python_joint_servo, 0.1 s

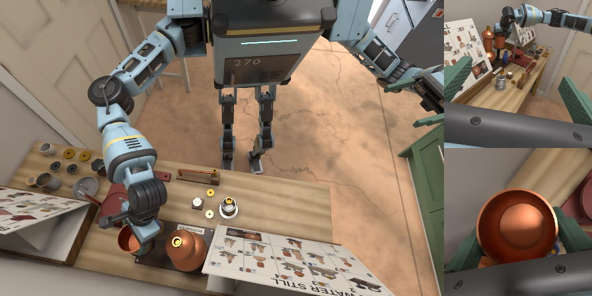R joints 104 45 -85 73 -126 83 85, 653 -436 193, 30 -41 -86, -81 -59 0, 79. L joints 44 51 14 109 -49 81 -47, 424 299 434, 16 -98 -11, -99 -16 -5, 110. Torso joints 440. Base. Camera 777 -186 900, -49 3 -87, 7 100 -1
right.servo_j([1.807, 0.789, -1.489, 1.273, -2.196, 1.441, 1.476])
right.gripper.move(0.079)
left.servo_j([0.777, 0.888, 0.237, 1.904, -0.859, 1.415, -0.814])
left.gripper.move(0.110)
torso.move(0.440)
base.move(0.000, 0.000, 0.000)

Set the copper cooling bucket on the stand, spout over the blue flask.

right.servo_j([1.806, 0.789, -1.489, 1.272, -2.196, 1.440, 1.476])
right.gripper.move(0.094)
left.servo_j([0.777, 0.888, 0.236, 1.904, -0.859, 1.415, -0.814])
